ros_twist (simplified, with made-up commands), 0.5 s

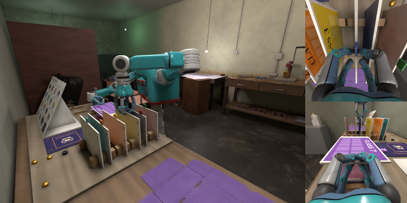R 457 128 90, -33 94 -7, 69 19 -70, 4, tips 0 -7 122, 8 0 122, 0 10 123, -10 0 122. L 357 510 166, 0 0 -100, -41 -91 0, 24, tips 0 19 123, 19 0 123, 0 -19 123, -19 0 123. Base. Camera 452 1148 410, -32 -90 -30, -94 34 -1

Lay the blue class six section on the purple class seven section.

right_twist: {linear: {x: 0.000, y: 0.000, z: -0.021}, angular: {x: 0.00, y: 0.00, z: 0.00}}
right_gripper: {position: 0.000}
right_thumb: {thumb_x: 0.000, thumb_y: 0.000, thumb_z: 0.000}
right_index: {index_x: 0.000, index_y: 0.002, index_z: 0.000}
right_middle: {middle_x: 0.000, middle_y: 0.000, middle_z: 0.000}
right_ring: {ring_x: 0.000, ring_y: 0.002, ring_z: 0.000}
left_twist: {linear: {x: 0.000, y: 0.000, z: -0.014}, angular: {x: 0.00, y: 0.00, z: 0.00}}
left_gripper: {position: 0.000}
left_thumb: {thumb_x: 0.000, thumb_y: -0.016, thumb_z: 0.000}
left_index: {index_x: -0.015, index_y: 0.000, index_z: 0.000}
left_middle: {middle_x: 0.000, middle_y: 0.014, middle_z: 0.000}
left_ring: {ring_x: 0.017, ring_y: 0.000, ring_z: 0.000}
cmd_vel: {linear: {x: 0.000, y: 0.000}, angular: {z: 0.000}}
